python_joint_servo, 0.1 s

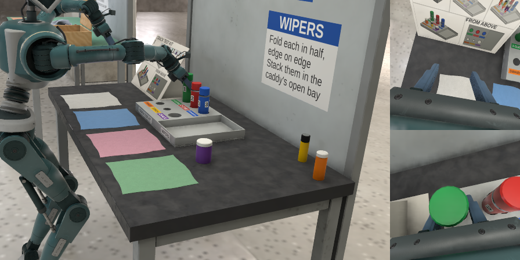R joints 96 20 -106 72 -116 56 -116, 686 -104 968, 65 0 -76, 1 -100 0, 45. L joints 130 60 -104 130 -90 83 -111, 416 220 1106, 50 1 -86, 0 -100 0, 66. Torso joints 377. Base. Camera -164 -1924 1500, 41 84 -35, 91 -42 5
right.servo_j([1.683, 0.354, -1.846, 1.259, -2.032, 0.983, -2.020])
right.gripper.move(0.045)
left.servo_j([2.266, 1.055, -1.817, 2.271, -1.574, 1.447, -1.935])
left.gripper.move(0.066)
torso.move(0.377)
base.move(0.000, 0.000, 0.000)

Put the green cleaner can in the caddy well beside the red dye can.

right.servo_j([1.676, 0.353, -1.849, 1.258, -2.040, 0.976, -2.014])
right.gripper.move(0.040)
